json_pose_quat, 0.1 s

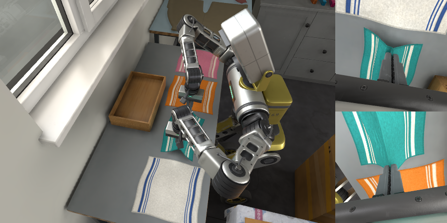R 288 -21 79, 1 0 -100, 96 -27 1, 2. L 345 185 78, 0 0 -100, 96 -27 0, 2. Base. Camera 393 681 931, 0 -62 -78, -100 0 0
{"right": {"position": [0.288, -0.021, 0.079], "rotation": [0.003, 0.798, 0.603, 0.001], "gripper": 0.002}, "left": {"position": [0.345, 0.185, 0.078], "rotation": [0.002, 0.798, 0.603, 0.000], "gripper": 0.002}, "base": [0.000, 0.000, 0.000]}

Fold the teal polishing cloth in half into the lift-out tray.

{"right": {"position": [0.288, -0.022, 0.102], "rotation": [0.003, 0.798, 0.603, 0.000], "gripper": 0.000}, "left": {"position": [0.346, 0.185, 0.102], "rotation": [0.001, 0.798, 0.603, 0.000], "gripper": 0.000}}
